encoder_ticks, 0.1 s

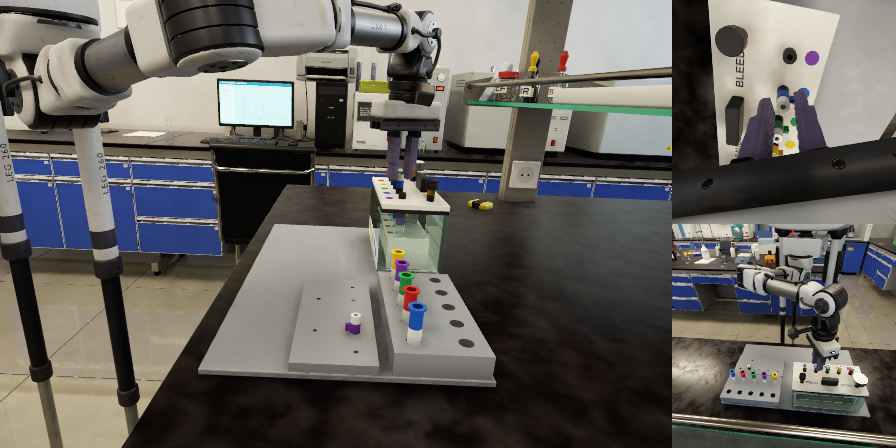R joints 21 103 -86 90 103 -94 -60, 733 233 176, -1 0 -100, -77 -64 0, 20. Torso joints 658. Base. Camera 845 -494 302, -29 91 -30, 95 31 4
2288,3214,1068,3077,3220,982,1367,20,658,0,0,2048

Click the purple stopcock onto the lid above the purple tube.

2302,3229,1088,3076,3235,963,1358,20,659,0,0,2048
